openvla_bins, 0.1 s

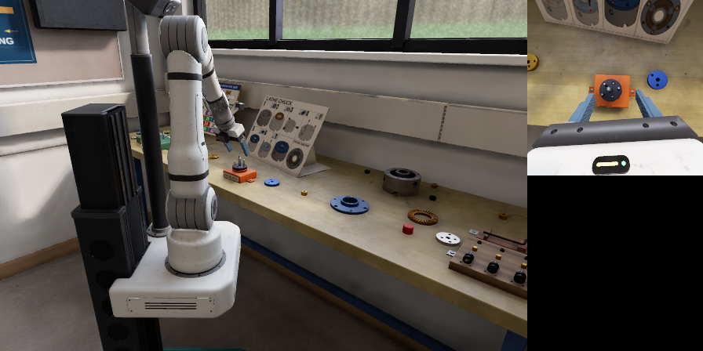R -97 -95 1281, 28 68 68, 80 22 -55, 74. Base. Camera 1357, 1 -93 -36

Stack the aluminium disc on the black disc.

143 130 116 127 122 127 171 128 128 128
